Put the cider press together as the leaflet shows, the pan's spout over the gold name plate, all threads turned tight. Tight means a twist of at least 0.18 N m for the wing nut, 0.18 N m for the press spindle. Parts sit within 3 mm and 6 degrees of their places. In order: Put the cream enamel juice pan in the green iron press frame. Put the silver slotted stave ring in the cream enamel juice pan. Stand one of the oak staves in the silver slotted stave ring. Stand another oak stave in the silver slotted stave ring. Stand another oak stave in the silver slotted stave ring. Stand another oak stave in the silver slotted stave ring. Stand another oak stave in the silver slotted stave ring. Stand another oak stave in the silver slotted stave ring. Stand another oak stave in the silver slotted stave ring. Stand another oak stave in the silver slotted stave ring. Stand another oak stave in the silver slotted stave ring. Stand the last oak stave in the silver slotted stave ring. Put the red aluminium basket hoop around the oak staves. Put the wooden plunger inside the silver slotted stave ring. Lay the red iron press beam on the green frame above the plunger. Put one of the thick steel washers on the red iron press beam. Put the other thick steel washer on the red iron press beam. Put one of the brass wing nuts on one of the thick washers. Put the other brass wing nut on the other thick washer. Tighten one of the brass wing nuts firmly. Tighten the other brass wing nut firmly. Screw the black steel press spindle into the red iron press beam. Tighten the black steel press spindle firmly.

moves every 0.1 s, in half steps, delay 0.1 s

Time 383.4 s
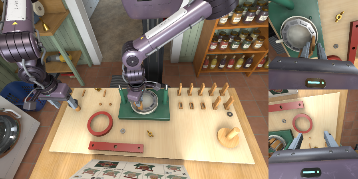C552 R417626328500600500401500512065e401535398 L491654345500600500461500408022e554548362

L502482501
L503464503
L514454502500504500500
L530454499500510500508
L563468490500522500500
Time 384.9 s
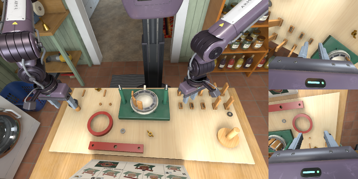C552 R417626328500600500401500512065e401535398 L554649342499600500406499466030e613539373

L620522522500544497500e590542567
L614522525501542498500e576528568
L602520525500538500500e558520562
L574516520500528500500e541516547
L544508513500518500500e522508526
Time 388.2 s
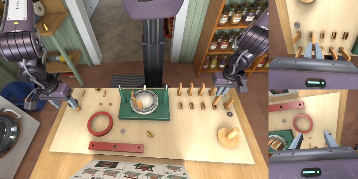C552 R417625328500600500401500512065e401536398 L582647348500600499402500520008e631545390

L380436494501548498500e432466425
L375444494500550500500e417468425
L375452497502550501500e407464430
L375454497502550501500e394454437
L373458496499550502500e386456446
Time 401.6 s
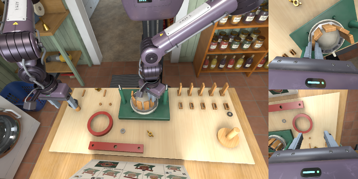C552 R417626328500600500401500512065e401536398 L506654348501600500424500565008e569546360

hold
hold
L503490503
L503474503
L504462508
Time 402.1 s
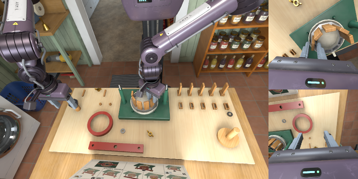C552 R417626328500600500401500512065e401536398 L506653348500600500424500565022e569544360

L506458515500496500500
L515466538500488500508
L528484570500478500500
L545502590500468500500
L565516594500462500500
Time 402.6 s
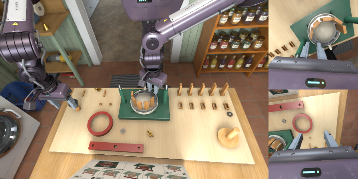C552 R417626328500600500401500512065e401536398 L510645359500600500417500555022e578542361

L585526579500458500500e569518508
L600532555502456501500
L606532529502460501500
L606532510500466500500
L589526499500472500500
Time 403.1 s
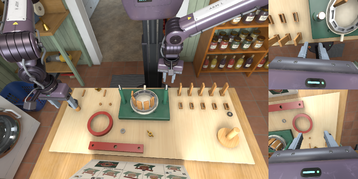C552 R417626328500600500401500512065e401536398 L536653375500600500402500519030e603548367

L559516495500482500500
L532508496501492498500
hold
hold
L502498501498500499500
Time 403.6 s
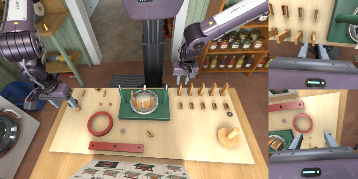C552 R417626328500600500401500512065e401536398 L547656373500600501400500508030e610548371

hold
hold
L502516501
L500530503
L500530503
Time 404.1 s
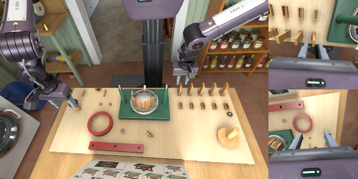C552 R417626328500600500401500512065e401536398 L547659373500600500400500507030e609550370

L502522501499500502470e494510498
Le496502499
L502502501
hold
hold
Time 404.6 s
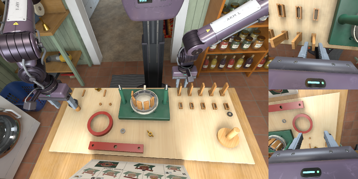C552 R417626328500600500401500512065e401537398 L547663373500600500400500507030e609552370

hold
hold
hold
hold
hold
L502482501
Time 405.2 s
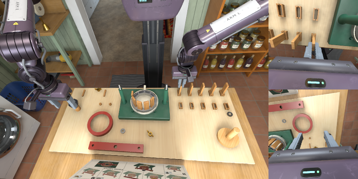C552 R417626328500600500401500512065e401537398 L547663373500600500400500507008e609552370

L499462502500502500500
L487440503500506500500
L469422500500510500500
L440416494500518500500
L414422491501524498500e426452467
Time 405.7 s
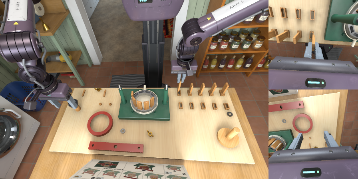C552 R417625328500600500401500512065e401537398 L542648373499600500401499514008e605543368

L400430489501530498500e400456466
L391436490500532500500e400462474
L390444491500532500500
L390450491500534500500e394460492
L387458489499534502500e390454504
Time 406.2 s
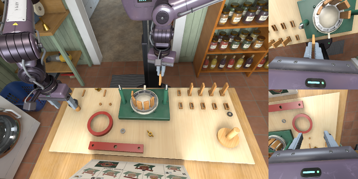C552 R417626328500600500401500512065e401536398 L512630369501600501409500542008e577531362

L387468489499534502500e392468511
L403486492499530502500e407492511
L425508493499522502500e426506511
L461538496500512503500
L490564499
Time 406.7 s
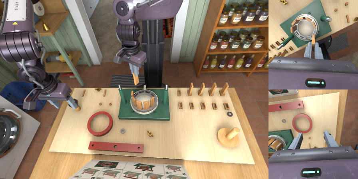C552 R416626328500600500401500512065e401537398 L486627367500600500424500565008e554529365

L503578500499502502500e484556492
L504578501e485558493
L502562504
L502544504
L503522503
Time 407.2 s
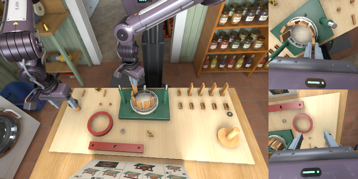C552 R417626328500600500401500512065e401536398 L485646367500600500425500566008e550541364

hold
hold
hold
hold
L500504503
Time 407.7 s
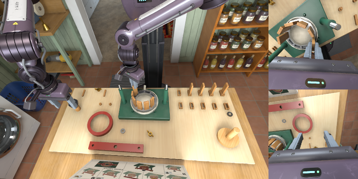C552 R417626328500600500401500512065e401536398 L486648367500600500425500566008e550542363

L502512504
L503518503
L503520503
L503518503
L502514501
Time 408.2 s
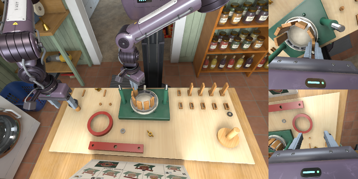C552 R417626328500600500401500512065e401536398 L485653367500600500425500566008e549545364

L502508501
hold
hold
L503500503500500500514
hold
hold
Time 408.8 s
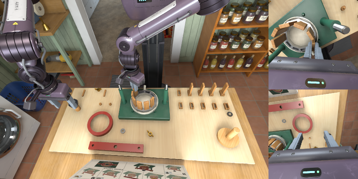C552 R417626328500600500401500512065e401536398 L485654367500600500425500566008e549546364

hold
hold
hold
L502494501
L502478501
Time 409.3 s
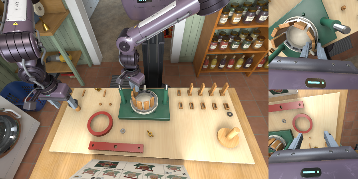C552 R417626328500600500401500512065e401536398 L485654367500600500425500566022e549546364

L506464502500498500500
L515458504500496500500
L532462506500492500508
L567476507500484500500
L603492508500476500500
